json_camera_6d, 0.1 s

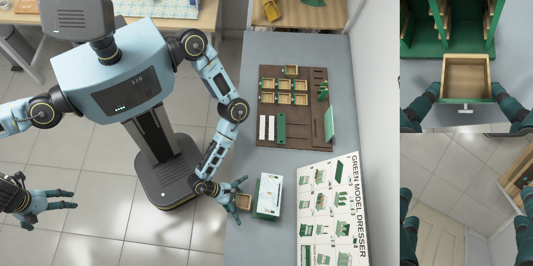R -433 225 841, 7 41 91, 88 -45 13, 112, tips 19 -66 131, 19 66 131, -19 66 131, -19 -66 131. L 169 273 1179, 80 38 46, -20 90 -38, 112, tips 19 92 115, 19 -92 115, -19 -36 133, -19 34 133. Base. Camera 1261, -7 -41 -91
{"right": {"position": [-0.433, 0.225, 0.841], "rotation": [-0.462, -0.793, 0.398, 0.884, -0.449, 0.131], "gripper": 0.112, "thumb": [0.019, -0.066, 0.131], "index": [0.019, 0.066, 0.131], "middle": [-0.019, 0.066, 0.131], "ring": [-0.019, -0.066, 0.131]}, "left": {"position": [0.169, 0.273, 1.179], "rotation": [0.562, -0.214, -0.799, -0.204, 0.900, -0.385], "gripper": 0.112, "thumb": [0.019, 0.092, 0.115], "index": [0.019, -0.092, 0.115], "middle": [-0.019, -0.036, 0.133], "ring": [-0.019, 0.034, 0.133]}, "base": [0.000, 0.000, 0.000]}

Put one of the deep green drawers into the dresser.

{"right": {"position": [-0.432, 0.224, 0.841], "rotation": [-0.462, -0.793, 0.398, 0.884, -0.449, 0.131], "gripper": 0.112, "thumb": [0.019, -0.066, 0.131], "index": [0.019, 0.066, 0.131], "middle": [-0.019, 0.066, 0.131], "ring": [-0.019, -0.066, 0.131]}, "left": {"position": [0.180, 0.279, 1.181], "rotation": [0.566, -0.214, -0.796, -0.214, 0.895, -0.392], "gripper": 0.112, "thumb": [0.019, 0.091, 0.116], "index": [0.019, -0.092, 0.115], "middle": [-0.019, -0.019, 0.130], "ring": [-0.019, 0.017, 0.130]}, "base": [0.000, 0.000, 0.000]}
